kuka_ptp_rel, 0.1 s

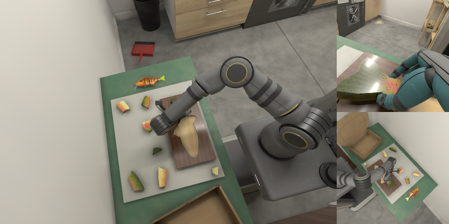R joints 58 69 52 91 104 -101 33, 364 -261 55, -2 -54 -84, -100 4 0, 17, tips 12 19 104, 13 59 105, 5 38 53. Torso joints 575. Base. Camera 455 74 838, -3 -39 -92, -97 24 -7

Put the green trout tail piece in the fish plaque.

PTP_REL {A1 -0.13, A2 0.25, A3 -0.19, A4 -0.09, A5 -0.10, A6 0.18, A7 0.13}
GRIP(1.6)
